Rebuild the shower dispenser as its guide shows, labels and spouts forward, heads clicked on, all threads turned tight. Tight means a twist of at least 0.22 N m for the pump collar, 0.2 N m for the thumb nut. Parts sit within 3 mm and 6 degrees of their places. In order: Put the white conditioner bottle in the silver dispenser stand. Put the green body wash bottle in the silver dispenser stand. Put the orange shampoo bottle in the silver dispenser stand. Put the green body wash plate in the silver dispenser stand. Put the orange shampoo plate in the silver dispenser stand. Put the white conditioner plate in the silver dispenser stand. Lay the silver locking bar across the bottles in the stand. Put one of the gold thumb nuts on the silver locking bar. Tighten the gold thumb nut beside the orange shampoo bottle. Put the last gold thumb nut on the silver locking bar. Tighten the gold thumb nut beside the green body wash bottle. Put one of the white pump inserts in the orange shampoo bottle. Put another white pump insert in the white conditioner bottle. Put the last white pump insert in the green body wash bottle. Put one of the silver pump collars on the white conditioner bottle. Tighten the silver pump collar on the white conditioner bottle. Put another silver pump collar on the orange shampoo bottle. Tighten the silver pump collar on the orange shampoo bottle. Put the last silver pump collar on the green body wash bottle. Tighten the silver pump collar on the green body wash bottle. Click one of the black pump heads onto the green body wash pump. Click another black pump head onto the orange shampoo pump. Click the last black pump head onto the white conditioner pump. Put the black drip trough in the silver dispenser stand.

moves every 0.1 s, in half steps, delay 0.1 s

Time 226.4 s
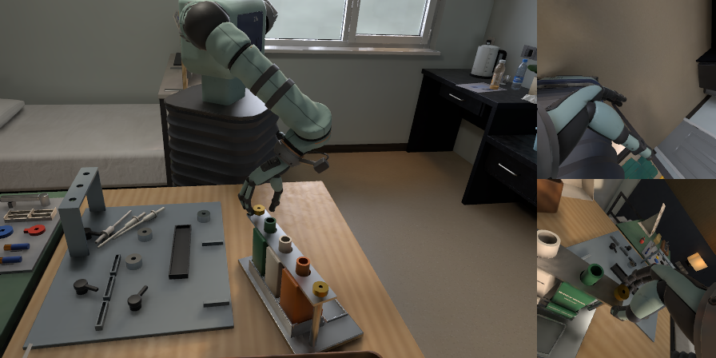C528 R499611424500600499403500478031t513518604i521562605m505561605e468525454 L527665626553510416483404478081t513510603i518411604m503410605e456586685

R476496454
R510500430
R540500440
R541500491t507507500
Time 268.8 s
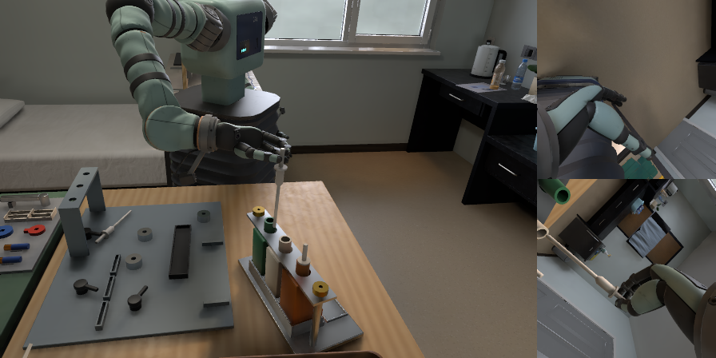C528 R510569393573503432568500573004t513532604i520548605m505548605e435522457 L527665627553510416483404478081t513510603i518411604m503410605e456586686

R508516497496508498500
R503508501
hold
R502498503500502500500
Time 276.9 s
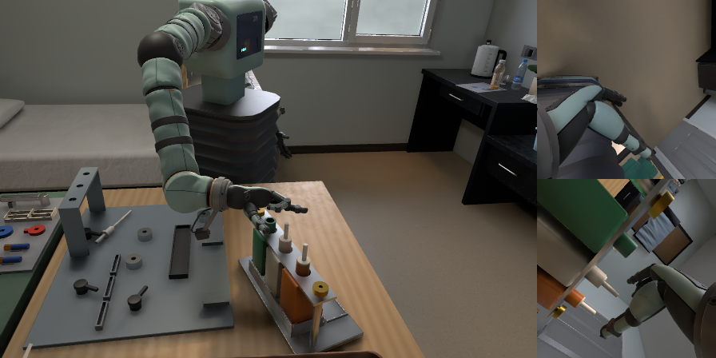C528 R512598392569504428572497569058t512490603i513585605m505537562e447541453 L527665627553510416483404478081t513510603i518411604m503410605e456586685

hold
Rt501501501i499500500
Rt500511501i499494500
Rt500517501i500489500
Rt500515501i500489500
Rt500512500i500490500
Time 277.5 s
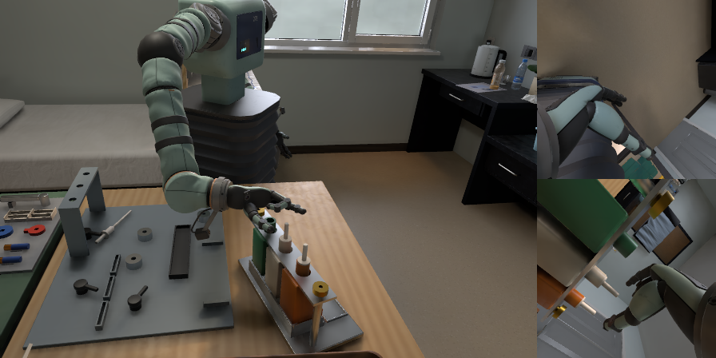C528 R512598392569504428572497569040t513504604i513575605m505537562e447541453 L527665627553510416483404478081t513510603i518411604m503410605e456586685

Rt500501500i500499500
Rt500505500i500495500m500500499
Rt500501500i500499500m500500501
Rt500503500i500496500m500500501
Rt500504500i500496500m500500501
Rt500502500i500497500m500500499
Rt501507499i501493499m500500498
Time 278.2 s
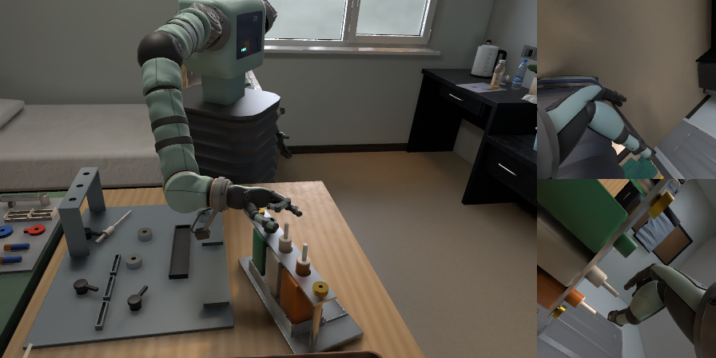C528 R512598392569504428572497569028t513511605i513567606m505537563e447541453 L527665627553510416483404478081t513510603i518411604m503410605e456586685

Rt500499500i500499500m500500499
R499492503502498503500t500504500i500495500
R493482504506496506500t500499500i500502500m500500501
R482480509510492508500
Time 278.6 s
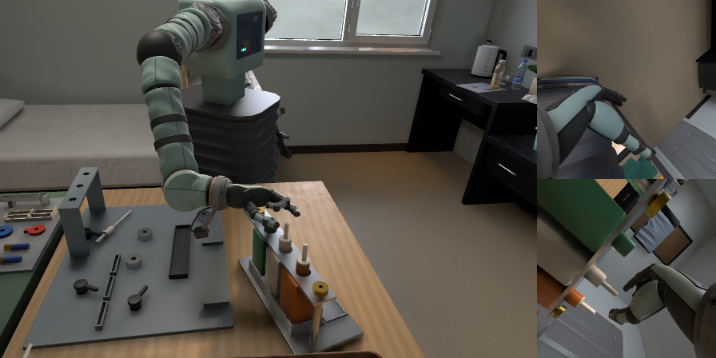C528 R511597393570507429572497570023t513514604i513563605m505537562e446539453 L527665627553510416483404478081t513510603i518411604m503410605e456586685

R468486513513490513500
R457492518518486517500
R446492519520484521500
R440492521522482524500
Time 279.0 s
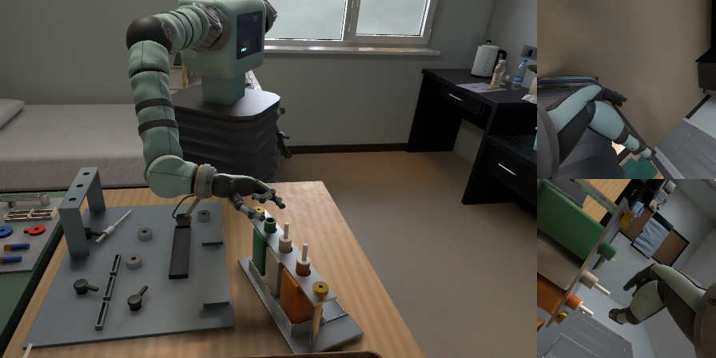C528 R502596396574524437565496576026t513513604i513566605m505537562e440532454 L527665627553510416483404478081t513510603i518411604m503410605e456586685

R439494524520482525500
R441494523519482526500
R441492523520482528500
R441492523520482528500
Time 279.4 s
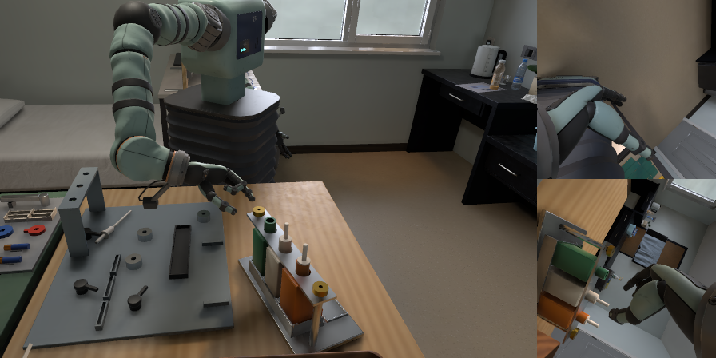C528 R488596401574547453555496583026t513513604i513566605m505537562e435526456 L527665627553510416483404478081t513510603i518411604m503410605e456586685

R440494521520482528500
R443494522518480529500
R443492522516480530500
R443494522515482531500
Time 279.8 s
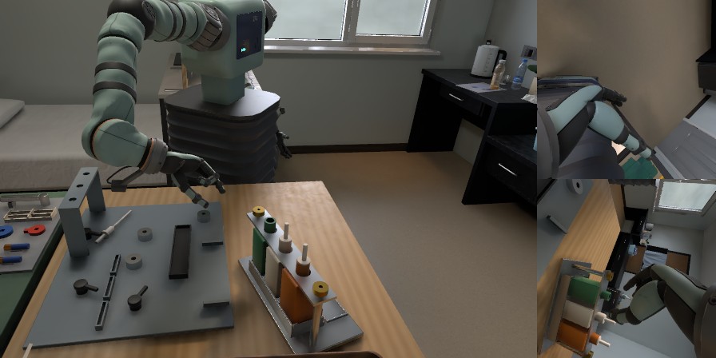C528 R474595406567568470544495589026t513513604i513566605m505537562e432524457 L527665627553510416483404478081t513510603i518411604m503410605e456586685

R441494523515482531500
R442494524513482532500
R444494523510482531500
R445494522510482531500
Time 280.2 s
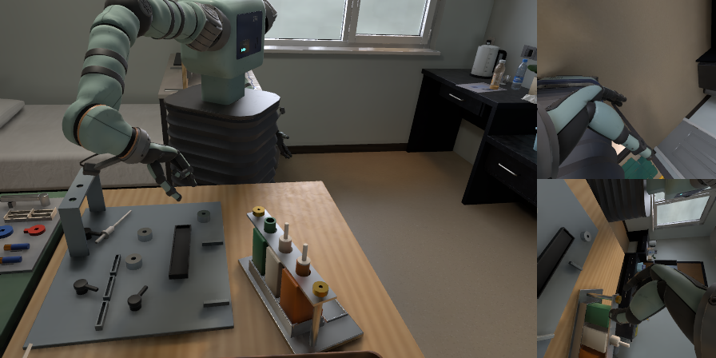C528 R460595412552584485534496594026t513513604i513566605m505537562e431522458 L527665627553510416483404478081t513510603i518411604m503410605e456586685

R445496522510482531500
R444496523510480531500
R444496523510480534500
R444496523507482534500
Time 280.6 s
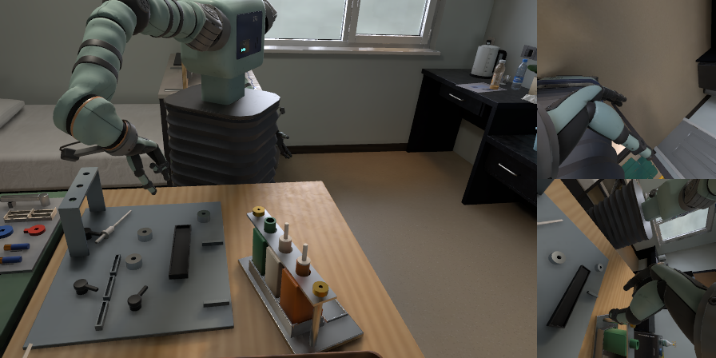C528 R447595417532595497521496598026t513513604i513566605m505537562e430521458 L527665627553510416483404478081t513510603i518411604m503410605e456586685

R445496525505482535500
R445496525505482535500
R448496526504482533500
R448496526502482534500
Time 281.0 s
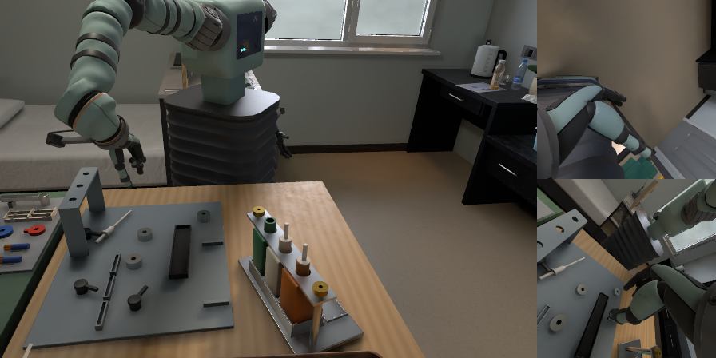C528 R433595422508600503509496599026t513513604i513566605m505537562e427518460 L527665627553510416483404478081t513510603i518411604m503410605e456586685

R445496525502482534500
R445500525500482533500
R448504526498482534500
R455514523498482534500
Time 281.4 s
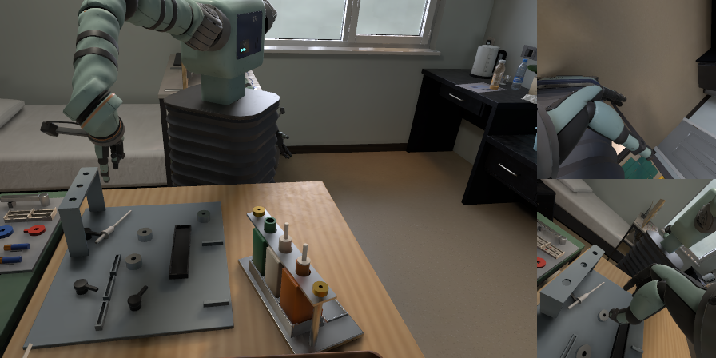C528 R420596427482598502497498600026t513513604i513566605m505537562e423515463 L527665627553510416483404478081t513510603i518411604m503410605e456586685

R464532518497482533500
R475554513497482533500
R486574511495482534500
R491586508492482533500
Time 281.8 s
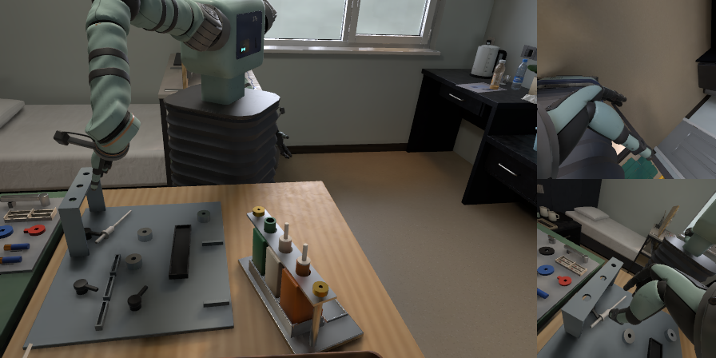C528 R412608430458591495483498599026t513513604i513566605m505537562e427519460 L527665627553510416483404478081t513510603i518411604m503410605e456586685

R494590509491482531500
R492588510490484530500e555566475
R490584511489484528500e556570479
R475562513492488521500
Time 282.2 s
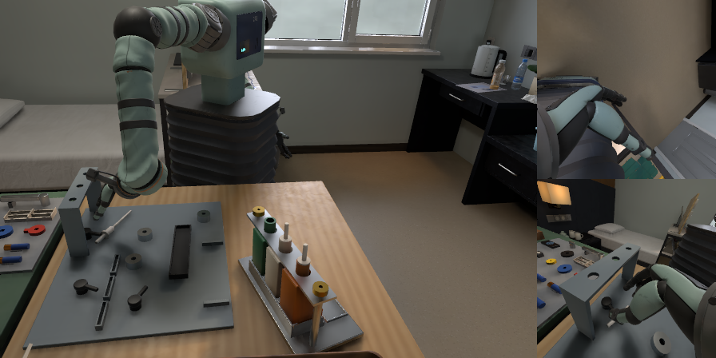C528 R409628431440578483471499596026t513513604i513566605m505537562e439534454 L527665627553510416483404478081t513510603i518411604m503410605e456586685

R453530520496494512500
R452510518
R465502512
R481500507
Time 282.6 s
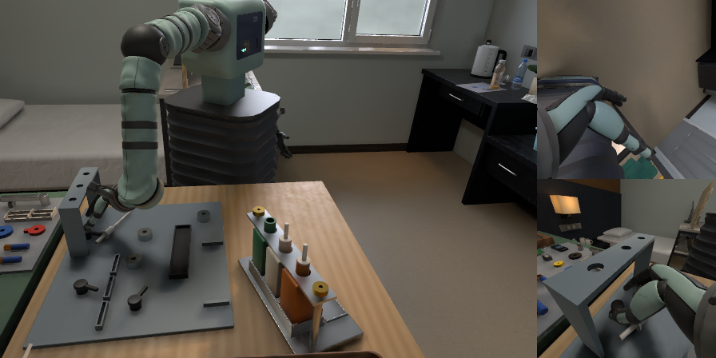C528 R399633434436574480469499595026t513513604i513566605m505537562e438538454 L527665627553510416483404478081t513510603i518411604m503410605e456586685

R493500504
R499498503
hold
hold
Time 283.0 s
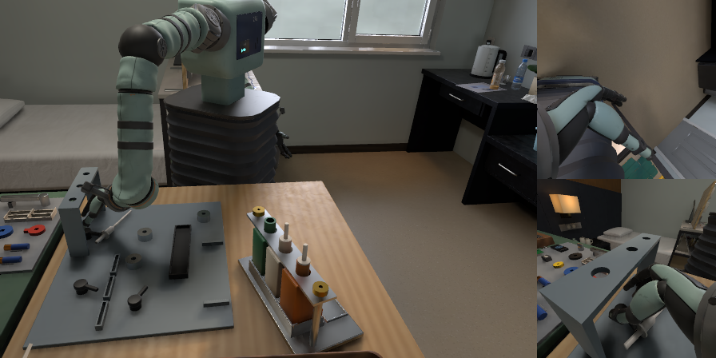C528 R398633435436574480469499595026t513513604i513566605m505537562e438538454 L527665627553510416483404478081t513510603i518411604m503410605e456586685

hold
hold
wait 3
R503506501500498500500
R503518501
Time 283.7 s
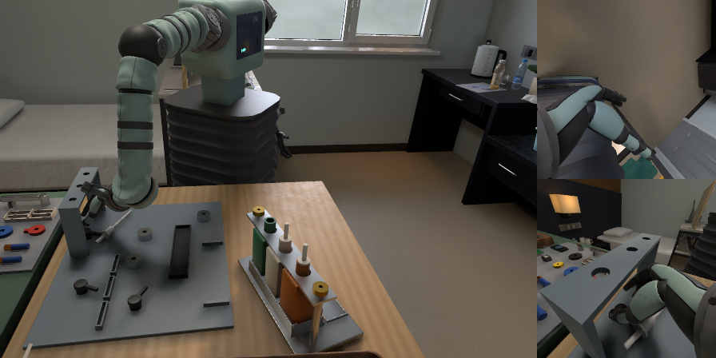C528 R398634435436574479468499595026t513513604i513566605m505537562e438539454 L527665627553510416483404478081t513510603i518411604m503410605e456586685

R501524502500496500500
R503526501
R504522502498498501500
R504516502497498499500
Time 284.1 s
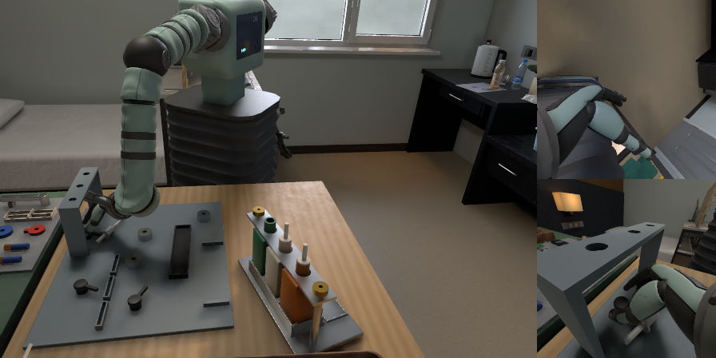C528 R398640435437574478467499594026t513513604i513566605m505537562e440545454 L527665627553510416483404478081t513510603i518411604m503410605e456586685

hold
hold
hold
R503498501t500505500i500495500
hold
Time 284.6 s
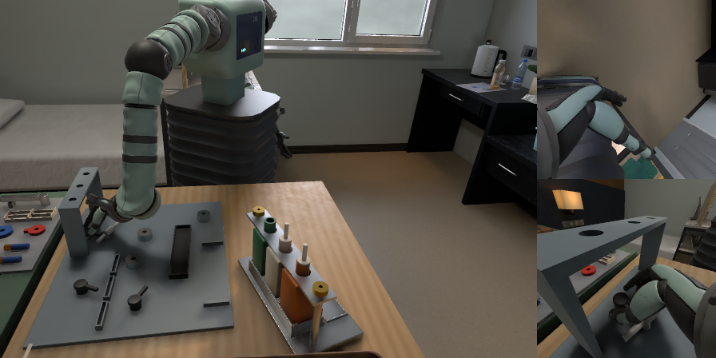C528 R398641435437574477466500594026t513513604i513566605m505537562e440545454 L527665627553510416483404478081t513510603i518411604m503410605e456586685

hold
Rt500504500i500496500
Rt500503500i500496500
Rt500503500i500496500
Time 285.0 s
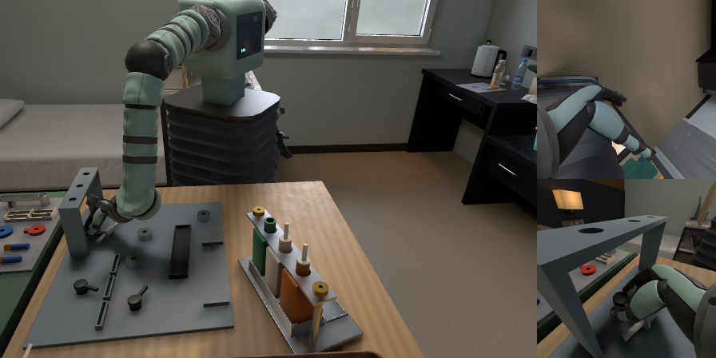C528 R398641435437574477466500594018t513518604i513560605m505537562e440545454 L527665627553510416483404478081t513510603i518411604m503410605e456586685

Rt500503500i500496500
Rt500504500i500496500
Ri500496500
Rt500502499i500497499
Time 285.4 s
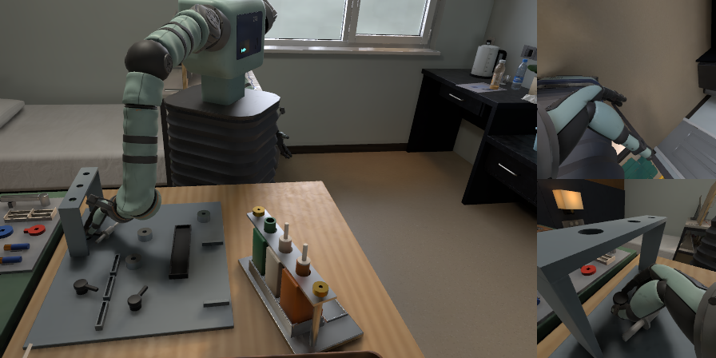C528 R398641435437574477466500594013t513521604i513557605m505537562e440545454 L527665627553510416483404478081t513510603i518411604m503410605e456586685

Rt500508498i501492498m500500498
Rt501514496i502486495m500500497
R501490502t501515496i502485495
R501480502t501516496m500500497
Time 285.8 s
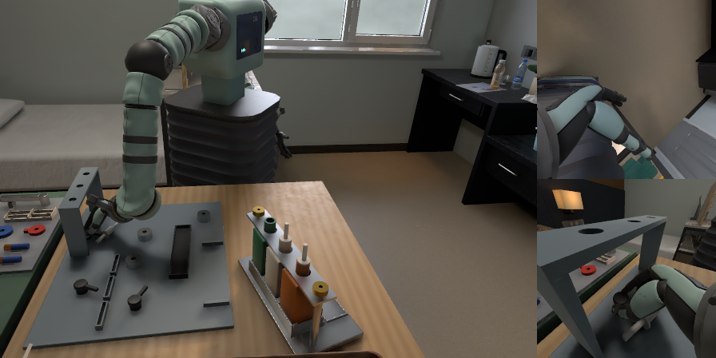C528 R398641435437574477466500594011t513522604i513555605m505537560e440545454 L527665627553510416483404478081t513510603i518411604m503410605e456586685

R511474507m500500497
R527474514
R543480523501498502500m500500497
R555490532500496500500
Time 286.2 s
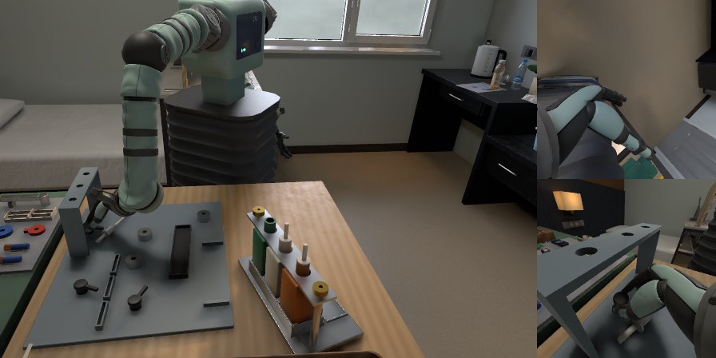C528 R402637437437574477466500594011t513522604i513555605m505537557e439539454 L527665627553510416483404478081t513510603i518411604m503410605e456586685

R564496542500490500500
R572496552501482502500m500500498
R574496558501476502500e512492497
R572494559500474500500
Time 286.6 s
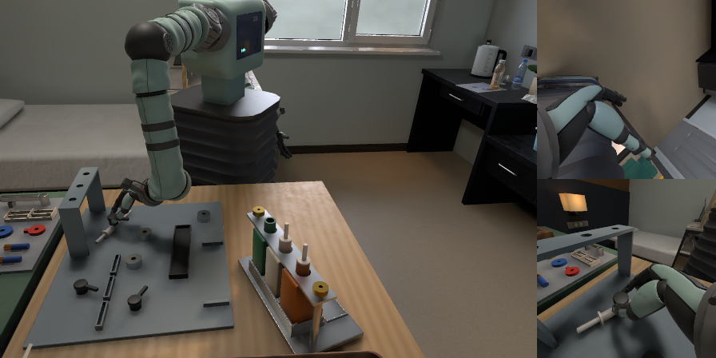C528 R416636446440574470455500590011t513522604i513555605m505537555e442536453 L527665627553510416483404478081t513510603i518411604m503410605e456586685

R567496555500476500500m500501498
R557496547500480500500
R542498533500484500500
R527502521502490499500
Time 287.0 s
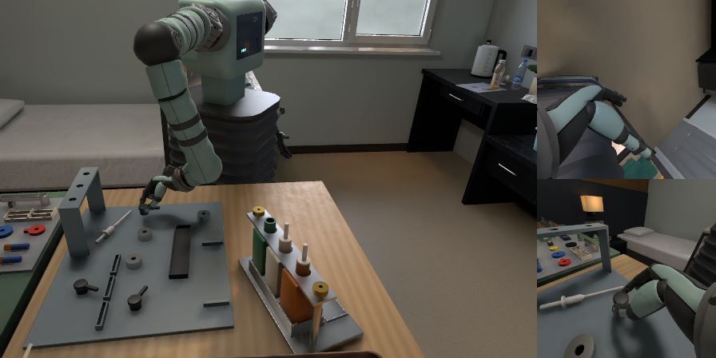C528 R430636457446574460440500580011t513522604i513555605m505538553e447537453 L527665627553510416483404478081t513510603i518411604m503410605e456586686

R515504512
R507500507500498500500
hold
R503498501
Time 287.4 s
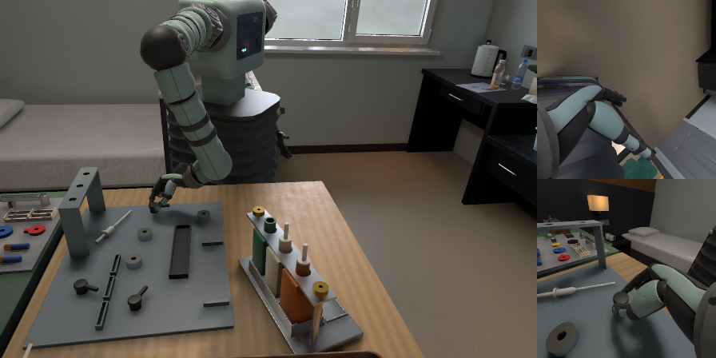C528 R432636459448574458437500578011t513522604i513555605m505538552e449538453 L527665627553510416483404478081t513510603i518411604m503410605e456586686

R503498501
hold
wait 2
R501504502
R501510502
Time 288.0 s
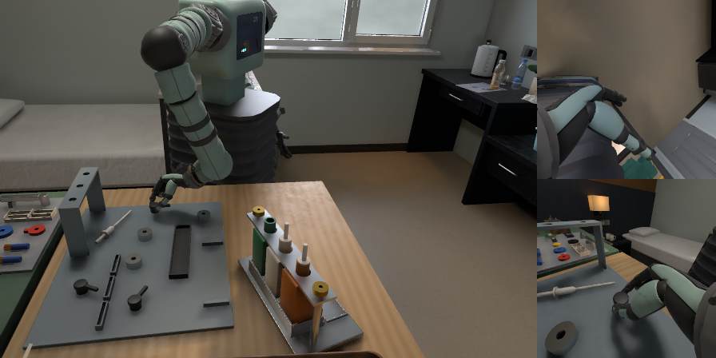C528 R433637459448574458437500578011t513522604i513555605m505538552e449539453 L527665627553510416483404478081t513510603i518411604m503410605e456586686

R501510502
R501510502
R503510501498500501500
R502508499
